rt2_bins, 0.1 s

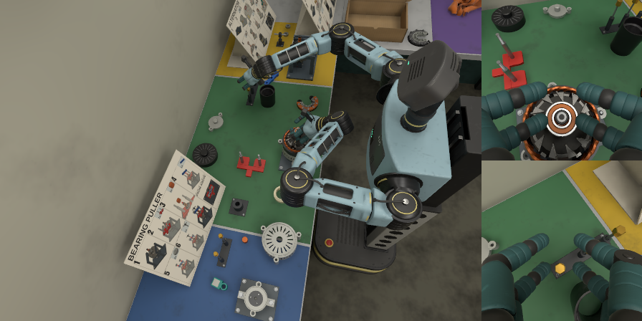R 646 -367 144, 52 -33 -79, -54 -84 0, 25, tips 19 -21 131, 19 21 131, -19 21 131, -19 -21 131. L 393 -113 176, 73 -22 -65, -29 -96 0, 25, tips 19 21 109, 19 -21 109, -19 -21 109, -19 22 110. Base. Camera 333 563 1198, 21 -43 -88, -97 -22 -12

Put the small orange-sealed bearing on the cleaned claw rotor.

0 128 128 128 128 128 128 196 128 128 128 128 128 128 128 128 128 128 128 128 128 128 126 128 128 128 198 128 128 128 128 128 128 128 128 128 128 128 128 128 128 128
